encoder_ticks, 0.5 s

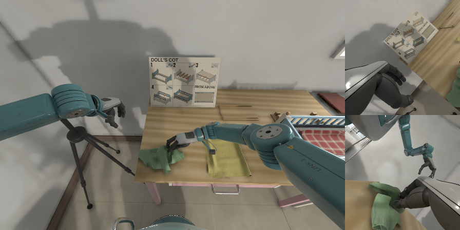R joints 64 10 -122 36 16 66 46, 437 8 821, -12 63 -77, -13 76 64, 0, tips 14 43 125, 23 55 127, 2 53 126. L joints 68 58 -74 121 44 -69 57, 477 218 993, 0 0 -100, -99 17 0, 40, tips 15 -19 124, 21 -75 126, 4 -74 126. Torso joints 366. Base. Head 0 49. Camera 127 0 1419, 66 0 -75, 0 -100 0
2780,2160,662,2459,2232,2804,2570,0,14,43,125,23,55,127,2,53,126,2824,2707,1203,3427,2549,1267,2698,40,15,-19,124,21,-75,126,4,-74,126,366,0,0,2048,2048,2601

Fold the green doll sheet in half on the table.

2779,2162,662,2457,2232,2806,2568,0,19,77,109,19,31,116,5,41,119,2824,2707,1203,3428,2549,1266,2698,40,15,-19,124,21,-75,126,4,-74,126,366,0,0,2048,2047,2601
